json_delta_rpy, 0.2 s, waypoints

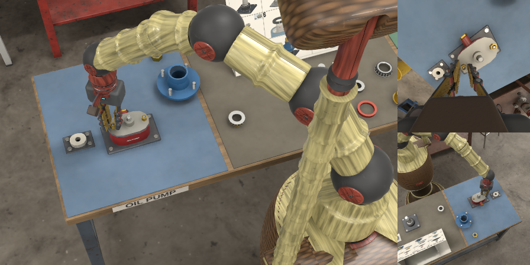R 563 420 85, 0 0 -100, -60 -80 0, 20. Camera -410 563 1517, 50 -21 -84, -37 -93 1

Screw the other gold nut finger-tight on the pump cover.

{"arm": {"position": {"x": 0.0, "y": 0.2, "z": -1.0}, "rotation": {"roll": 0.0, "pitch": 0.1, "yaw": 30.0}}}
